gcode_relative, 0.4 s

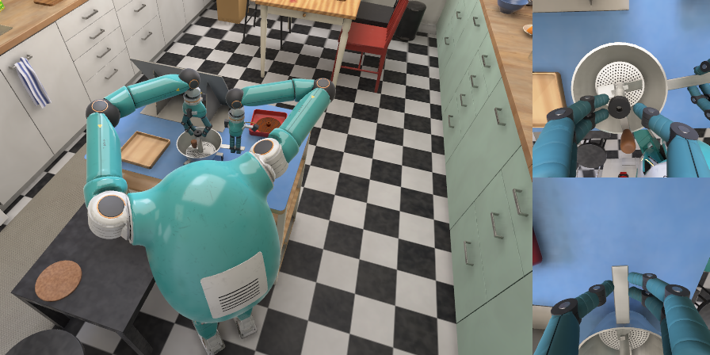R 330 -251 87, 1 1 -100, -81 58 -1, 17, tips 0 -18 145, 12 16 145, -12 16 146. L 419 -127 145, 0 0 -100, -76 -65 1, 33, tips 0 25 145, 12 -25 147, -12 -25 147. Base. Camera -565 132 1031, 56 -33 -76, -47 -88 3

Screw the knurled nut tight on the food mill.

T1 G91 G1 X0.0 Y0.0 Z0.0 A0.0 B0.0 C0.0 S2.5
T2 G91 G1 X2.0 Y-0.9 Z0.0 A0.3 B0.3 C51.4 S33.0
